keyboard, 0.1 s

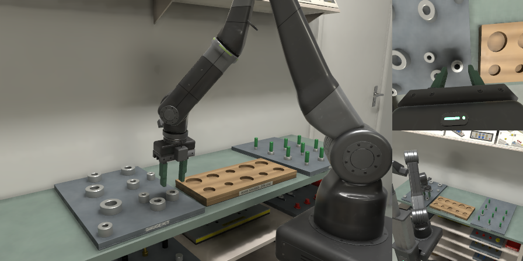R -69 342 852, -8 99 12, 82 0 58, 51. Base. Camera 420, 0 23 97, 100 0 0

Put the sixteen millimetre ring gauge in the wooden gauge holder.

> f10 s1
